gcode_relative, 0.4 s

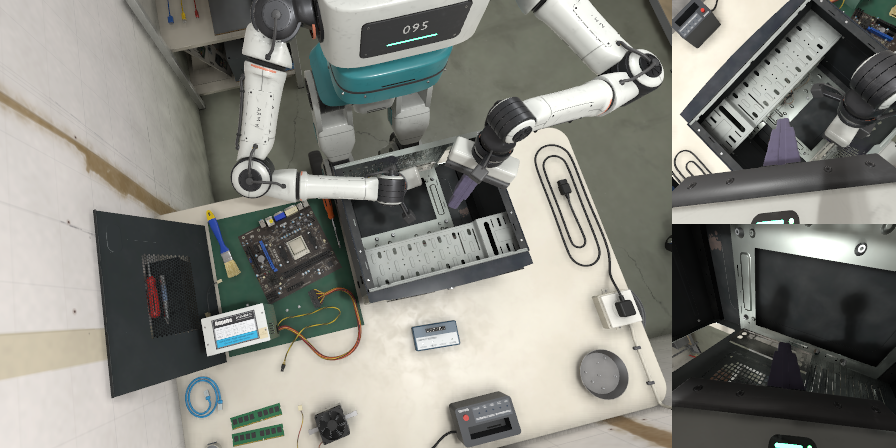R 284 -5 747, -36 31 -88, 0 -94 -33, 0. L 429 59 937, 24 -19 -95, -62 -79 0, 0. Base. Camera 609 -260 1802, -22 5 -97, 25 97 -1

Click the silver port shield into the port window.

T2 G91 G1 X33.0 Y-9.1 Z-1.6 A-2.0 B-3.5 C15.7 S0.4
